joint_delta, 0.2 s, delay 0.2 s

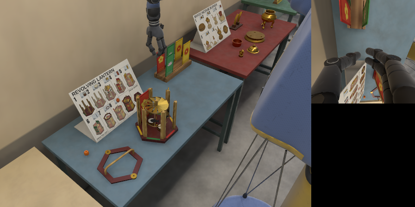R joints 103 24 -126 76 -65 22 -38, 896 -213 259, -8 0 -100, -100 -1 8, 12, tips 0 -18 176, 15 16 178, -15 16 178. Torso joints 836. Base. Camera -2 899 1078, 48 -59 -65, -78 -63 0

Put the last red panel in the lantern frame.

R479515495392474523389501i500501500m500500500 B500500500
